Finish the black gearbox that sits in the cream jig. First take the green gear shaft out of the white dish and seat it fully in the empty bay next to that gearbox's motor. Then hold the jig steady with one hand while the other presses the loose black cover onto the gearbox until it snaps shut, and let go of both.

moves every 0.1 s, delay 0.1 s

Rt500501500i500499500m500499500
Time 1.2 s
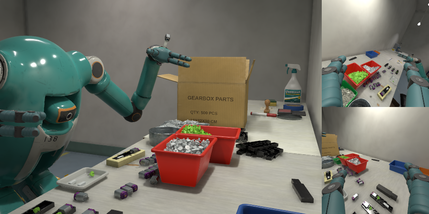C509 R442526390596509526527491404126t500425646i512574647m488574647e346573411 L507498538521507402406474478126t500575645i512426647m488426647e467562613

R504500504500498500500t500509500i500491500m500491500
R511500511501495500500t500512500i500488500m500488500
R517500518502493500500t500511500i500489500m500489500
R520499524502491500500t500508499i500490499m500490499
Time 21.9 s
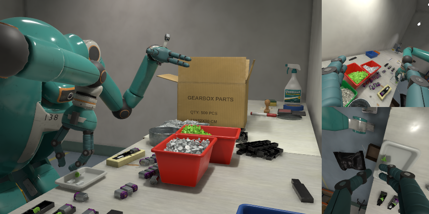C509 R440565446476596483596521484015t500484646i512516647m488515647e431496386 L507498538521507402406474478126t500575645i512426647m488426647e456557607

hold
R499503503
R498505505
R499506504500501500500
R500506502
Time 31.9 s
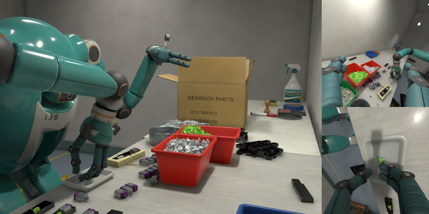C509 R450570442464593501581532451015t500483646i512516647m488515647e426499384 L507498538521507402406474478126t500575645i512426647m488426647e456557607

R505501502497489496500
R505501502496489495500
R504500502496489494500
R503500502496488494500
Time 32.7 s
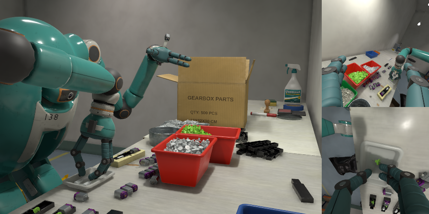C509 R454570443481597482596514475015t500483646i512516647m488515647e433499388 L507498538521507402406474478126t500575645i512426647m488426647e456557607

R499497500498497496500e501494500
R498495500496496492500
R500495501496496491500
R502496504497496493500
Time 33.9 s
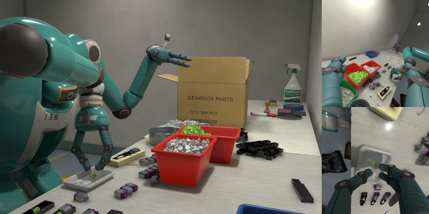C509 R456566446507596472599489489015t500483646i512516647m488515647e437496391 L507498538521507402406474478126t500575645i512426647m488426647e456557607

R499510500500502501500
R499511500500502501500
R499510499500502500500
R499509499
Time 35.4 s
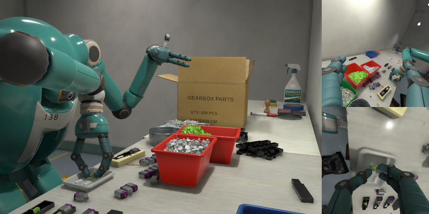C509 R455571446505596471598490485014t500484646i512515647m488515647e437500392 L507498538521507402406474478126t500575645i512426647m488426647e456557607

R500502500i500501500
hold
Rt500503500i500496500m500495499
Rt500504500
Ri500495500m500494500
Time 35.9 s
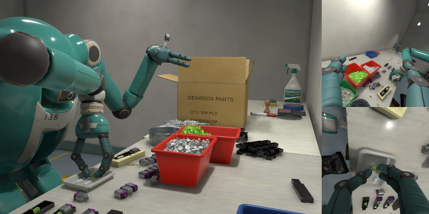C509 R456571446505596471598490485014t500484645i512515646m488514647e437500392 L507498538521507402406474478126t500575645i512426647m488426647e456557607

Rt500504500i500495500m500495500
Rt500504500i500495500m500496500
Rt500504500i500495500m500495500
Rt500505500i500495500m500496500
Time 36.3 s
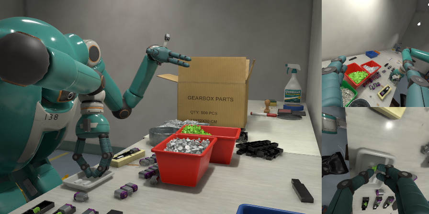C509 R456571446506596471598489485004t500489645i512511647m488508647e437500392 L507498538521507402406474478126t500575645i512426647m488426647e456557607

Rt500501500i500498500m500499500
Rt500501499i500498499m500500499
Rt500503498i500495498m500499499
Rt500503499
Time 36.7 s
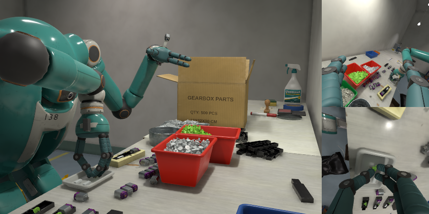C509 R456571446506596471598489485001t500490646i512511647m488505646e437500392 L507498538521507402406474478126t500575645i512426647m488426647e456557607

Ri500495499
hold
hold
hold
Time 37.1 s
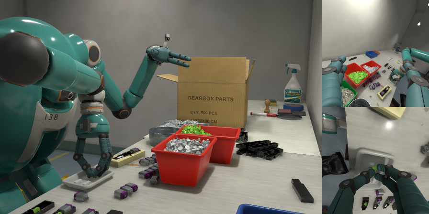C509 R456571446506596471598489485000t500491645i512511647m488504646e437500392 L507498538521507402406474478126t500575645i512426647m488426647e456557607

R499501500
hold
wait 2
R499500500
R499499500
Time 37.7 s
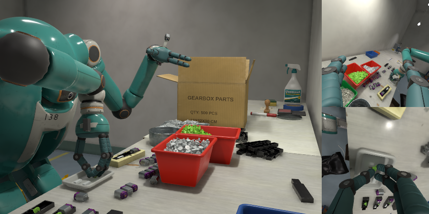C509 R456571446506596471598489485000t500491646i512511647m488504646e437500392 L507498538521507402406474478126t500575645i512426647m488426647e456557607

R500497499
R500495499
R500493500
R500491500
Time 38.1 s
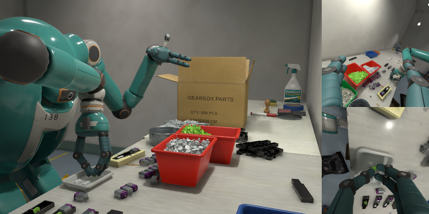C509 R456570446506596471598490485000t500491646i512510647m488504646e437499392 L507498538521507402406474478126t500575645i512426647m488426647e456557607

R500489500
R500488500
R500492500
hold
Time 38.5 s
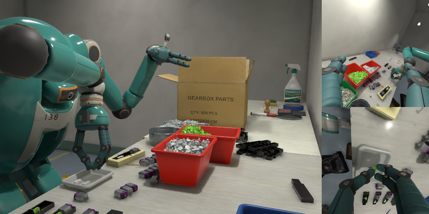C509 R456565446506596471598490485000t500491646i512510647m488504646e437496391 L507498538521507402406474478126t500575645i512426647m488426647e456557607

hold
R504498510501501499500
R509496521501502497500
R513495531501502496500
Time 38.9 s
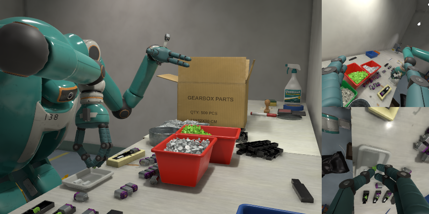C509 R456564448506596472598489484000t500491646i512510647m488504646e438496393 L507498538521507402406474478126t500575645i512426647m488426647e456557607

R516494537502502495500e526500529
R518495540503502495500e526500533
R518496541503502495500
R518498541503502495500
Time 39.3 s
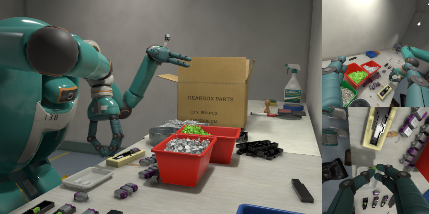C509 R462562461511596474597484481000t500491646i512510647m488504646e449496405 L507498538521507402406474478126t500575645i512426647m488426647e456557607

R518500541503502494500
R516502537502502495500
R513502530502501496500
R510502523502501497500
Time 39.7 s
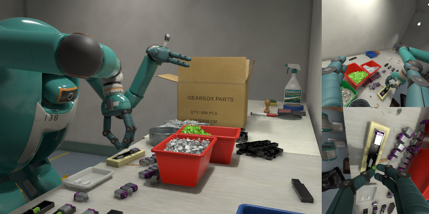C509 R471562480518596477595477477000t500491646i512510647m488504646e458498420 L507498538521507402406474478126t500575645i512426647m488426647e456557607

R507502516502501498500
R503501509
hold
hold
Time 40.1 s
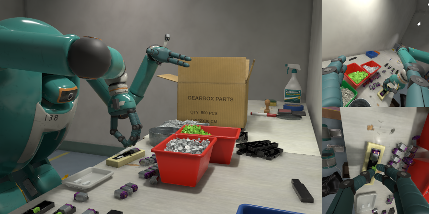C509 R475563487520596479594475475000t500491646i512510647m488504646e460499426 L507498538521507402406474478126t500575645i512426647m488426647e456557607

hold
R500504498502499496500
R500507498505498493500
R499507498506498492500
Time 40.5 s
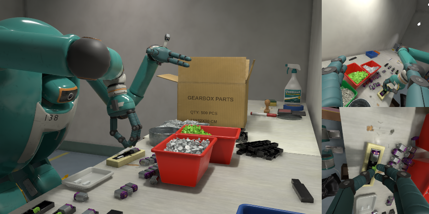C509 R475564487524595481593472476000t500491646i512510647m488504646e460500425 L507498538521507402406474478126t500575645i512426647m488426647e456557607

R499506498505499493500
R499506498504499495500
R500504499503499496500
hold
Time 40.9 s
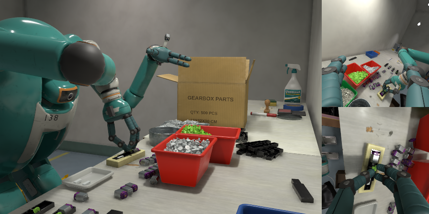C509 R475566487533594488590465475000t500491646i512510647m488504646e458502420 L507498538521507402406474478126t500575645i512426647m488426647e456557607

hold
hold
R499501500497501500500
R499502501494501500500
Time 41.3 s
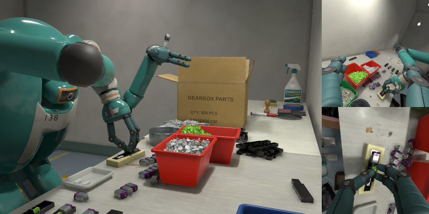C509 R475566487535593489590464475000t500491646i512510647m488504646e457503420 L507498538521507402406474478126t500575645i512426647m488426647e456557607

hold
hold
hold
hold
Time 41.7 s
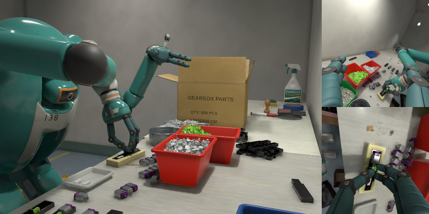C509 R474567487534593484590463476000t500491646i512510647m488504646e459503423 L507498538521507402406474478126t500575645i512426647m488426647e456557607

R501500500
hold
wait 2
Rt500501500i500498499
Rt500501500i500499500
